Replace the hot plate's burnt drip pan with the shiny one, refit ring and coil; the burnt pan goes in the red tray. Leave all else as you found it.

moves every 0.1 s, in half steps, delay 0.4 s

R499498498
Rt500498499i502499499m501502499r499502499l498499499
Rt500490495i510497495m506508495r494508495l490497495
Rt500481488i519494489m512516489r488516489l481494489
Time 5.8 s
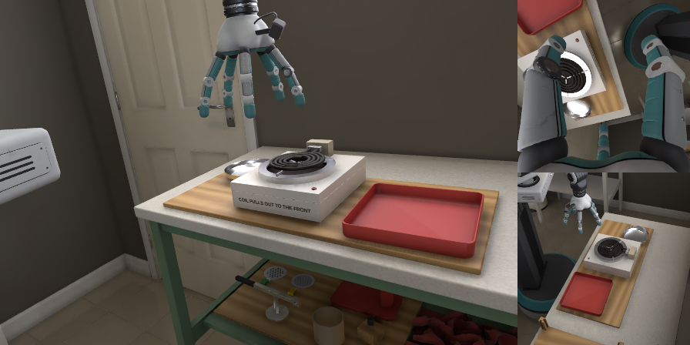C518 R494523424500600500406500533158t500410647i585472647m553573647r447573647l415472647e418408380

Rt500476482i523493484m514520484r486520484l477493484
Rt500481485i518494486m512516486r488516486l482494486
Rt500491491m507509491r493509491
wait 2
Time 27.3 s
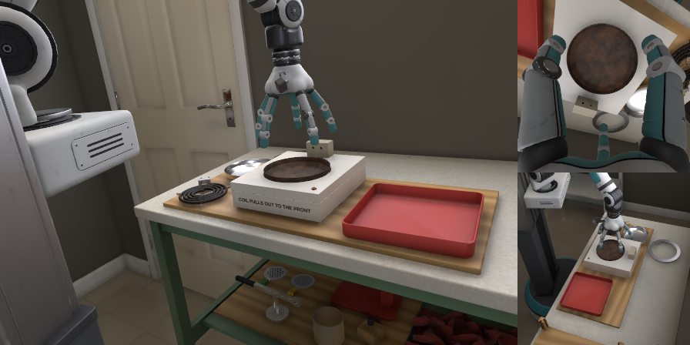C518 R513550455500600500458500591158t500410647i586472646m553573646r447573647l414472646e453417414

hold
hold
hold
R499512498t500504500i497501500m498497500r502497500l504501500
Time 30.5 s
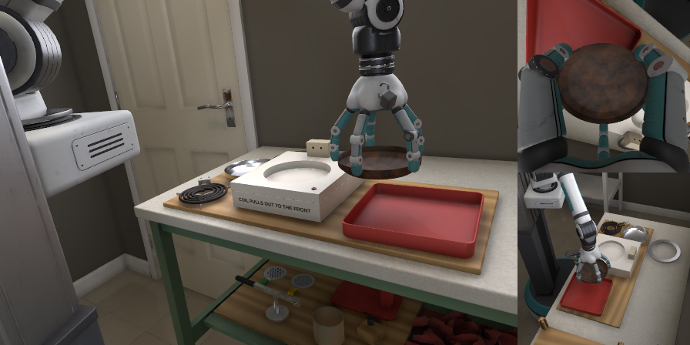C518 R554556416499600501450499587144t500420648i574476647m547564647r452566647l422474647e477432399

R501512498
hold
hold
hold
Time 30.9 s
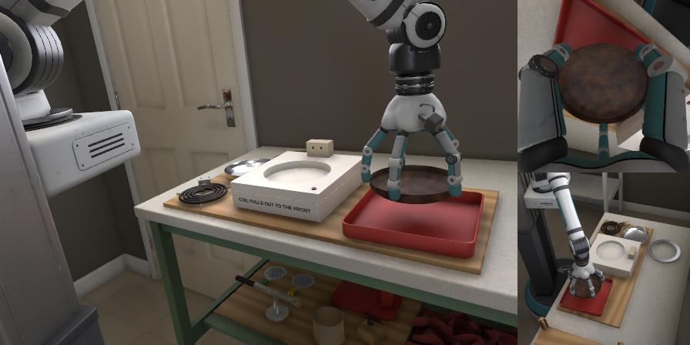C518 R563564408500600500449500586144t500420648i574476647m546564647r452566647l422474647e483439397

R498498499t499513502i481506502m484484502r514478503l524512503
hold
R496498499
R496498501
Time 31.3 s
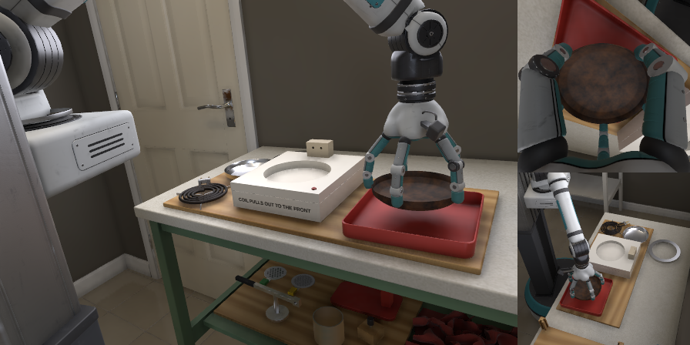C518 R563565408500600500449500586144t500420648i574476647m546564647r452566647l422474647e483439397

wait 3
R499510498
R501522498500498500500
R499528498
R498530499t499512502i482505502r513478503
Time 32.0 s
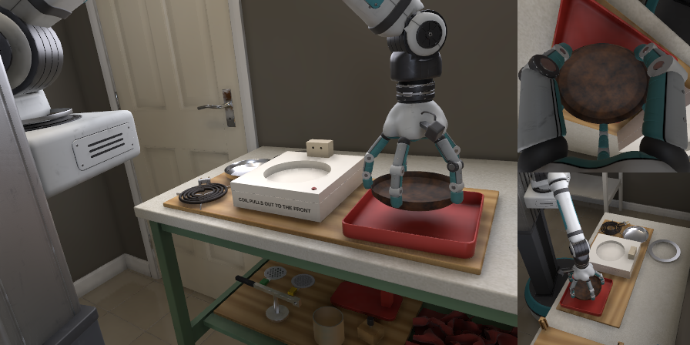C518 R563565408500600500449500586144t500420648i574476647m546564647r452566647l422474647e483439397

R498528501
R498524501t499509501i486504502m488488502r510483503l518509503
R498514499t500503501i495502501m496496501r503495502l506503502
Rt500499500i501500500m500501500r500501500l499500500
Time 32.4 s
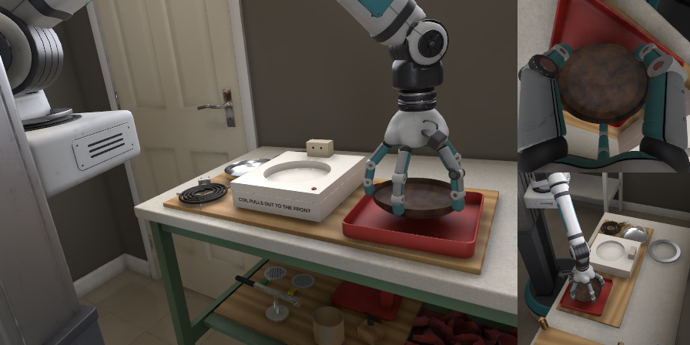C518 R563571408500600500448500585144t500420648i574476647m546564647r452566647l422474647e486443397

R498498499
Ri501500500m500501500r500500501
Rt500499500m500501500r500500501l500500501
Rt500497500i503499500m502502500r499501500l498499500
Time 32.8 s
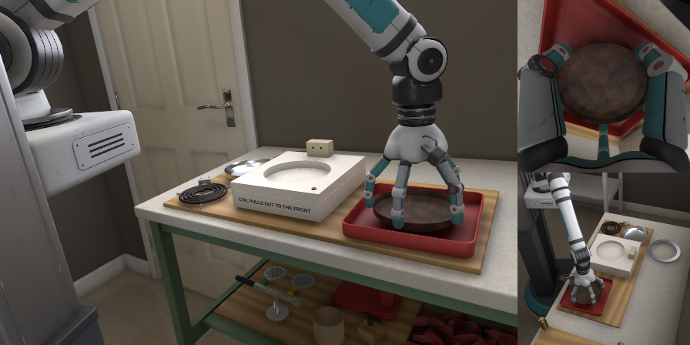C518 R563575408500600500448500585146t500419647i574475647m547564647r451567647l421474647e487445397

Rt500496500i504499500m502503500r498502500l497499500
Rt500498500i502499500
R498494499t500499500i502499500r499501500l499500500
R498476499t500496500i505498500m503504500r498503499l497500500
R496452501t500498499i503499499m502502500r499501499l500501500
R490426507t500496499i504499499m502503500r498503499l498500500
R480412518500502500500r499501500
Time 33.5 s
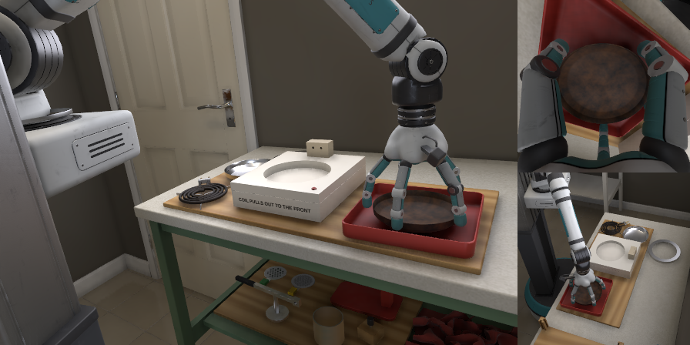C518 R563575408500600500448500585156t500415647i579474647m550569647r448571647l417472646e487445397

R463418538i503499500r500501500
R446436558501504502500
R437452571501506502500
R435462576500506500500
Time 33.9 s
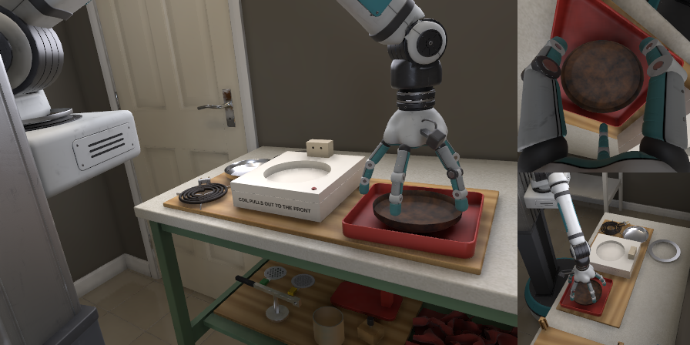C518 R562564409500600500448500586158t500411647i584472646m552572647r447573646l415472646e481436398

R433468576500504500500
R431470577500504500500
R430472575502506501500
R430474575502506501500
